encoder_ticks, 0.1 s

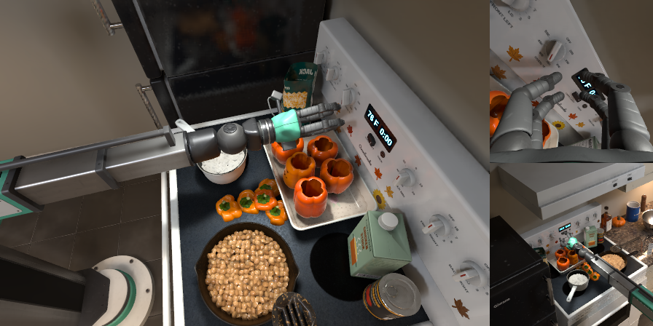R joints -1 157 155 -93 -1 126, 1087 17 235, 100 0 0, 0 -54 84, 26, tips 18 -21 147, 18 21 146, -18 21 146, -18 -20 146. Torso joints 820. Camera 827 -377 683, 5 58 -81, 98 -20 -8
2035,157,155,987,2036,3479,26,18,-21,147,18,21,146,-18,21,146,-18,-20,146,820

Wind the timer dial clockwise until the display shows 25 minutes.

2068,157,154,937,2069,3260,25,18,-22,146,18,21,146,-18,21,146,-18,-20,146,820
